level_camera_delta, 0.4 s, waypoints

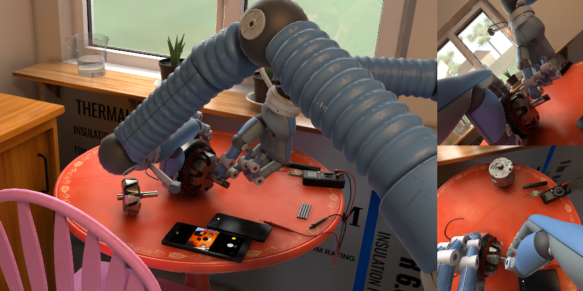R 44 587 1207, -74 64 -20, 48 71 51, 0, tips 27 64 197, 30 90 199, 11 69 112, -18 65 100. L -50 581 1243, 15 77 62, -42 62 -67, 131, tips 24 0 198, 36 -162 199, 6 -153 199, -22 -149 193. Camera 671, 2 39 92, 100 -5 0

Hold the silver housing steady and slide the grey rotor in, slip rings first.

R501500500t500504500i500497499m500501505r500500504 L503504501498500500485t504491501i500504501m501506500r500500500
